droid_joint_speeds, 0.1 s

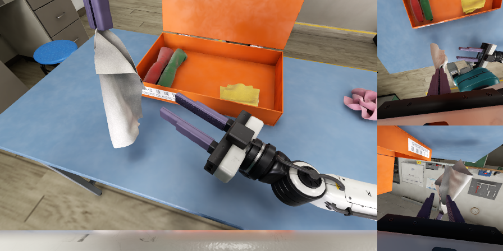R joints 29 51 -70 139 -44 -24 86, 380 30 188, 58 81 9, -81 58 1, 38. L joints 142 13 -127 70 -32 106 22, 423 132 337, -23 8 -97, -34 -94 0, 2. Torso joints 302. Base. Head 0 55. Camera 142 0 461, 57 0 -82, 0 -100 0

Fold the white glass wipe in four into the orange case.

[-0.08, -0.14, 0.08, -0.12, -0.10, 0.07, 0.08, 0.73, 0.00, 0.00, 0.00, 0.00, 0.00, 0.00, 0.00, 1.00, 0.000, 0.000, 0.000, 0.00, 0.00, 0.00]
